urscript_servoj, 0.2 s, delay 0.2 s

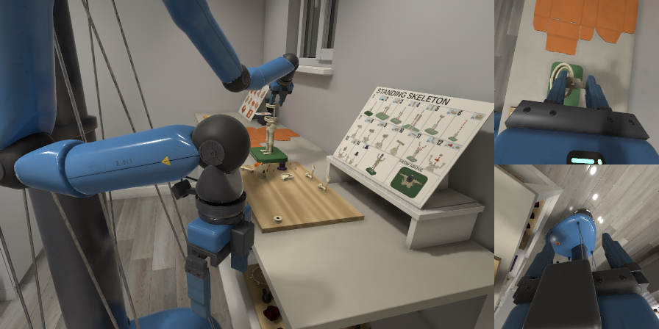R joints 5 -20 125 0 -105 18, 306 -235 138, -1 0 -100, -38 -92 0, 94. L joints 55 37 69 -29 -85 -127, 355 796 267, -22 54 -81, 93 36 -1, 37. Torso joints 765. Base. Camera 381 -577 466, -11 93 -35, 99 12 2
servoj([0.0831, -0.3463, 2.1768, -0.0023, -1.8365, 0.3105]) # right
rq_move(0) # right
servoj([0.9579, 0.6411, 1.1976, -0.5106, -1.4822, -2.2094]) # left
rq_move(155) # left
set_torso([0.765])
set_base([0.000, 0.000, 0.0000])

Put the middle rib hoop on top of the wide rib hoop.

servoj([0.9582, 0.6271, 1.0853, -0.5193, -1.3698, -2.1469]) # left
rq_move(254) # left
set_base([0.000, 0.000, 0.0001])
